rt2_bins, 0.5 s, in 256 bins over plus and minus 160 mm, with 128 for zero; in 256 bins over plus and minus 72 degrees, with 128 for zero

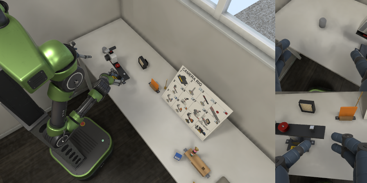R 415 -173 1001, 76 -10 -64, -13 -99 -1, 38, tips 0 -28 145, 12 27 147, -12 27 147. L 416 177 1000, 74 11 -66, 16 -99 1, 114, tips 0 66 146, 12 -65 147, -12 -65 147. Base. Camera -137 -771 2124, 41 33 -85, 62 -78 0

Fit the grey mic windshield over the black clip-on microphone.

0 128 128 128 128 128 128 179 128 128 128 128 128 128 128 128 128 179 139 122 114 154 147 110 128 116 128 128 140 128 128 140 128 128 128 128
